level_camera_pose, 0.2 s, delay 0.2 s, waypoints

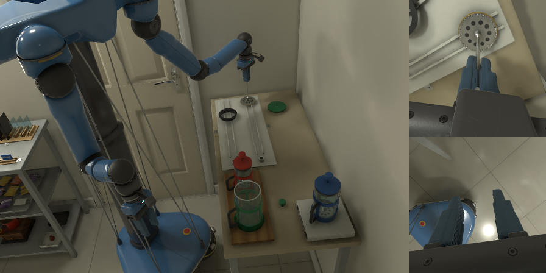R -293 920 687, 19 96 -22, -48 -10 -87, 39. L 108 980 1651, 0 100 0, 63 0 78, 5. Base. Camera 1136, -8 63 77, 99 12 0
R427730422519596478452490413039 L527745663500600500563500578005 B500500500

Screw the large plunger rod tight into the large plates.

R427730422519596478453490412039 L527746663500600500600500501000
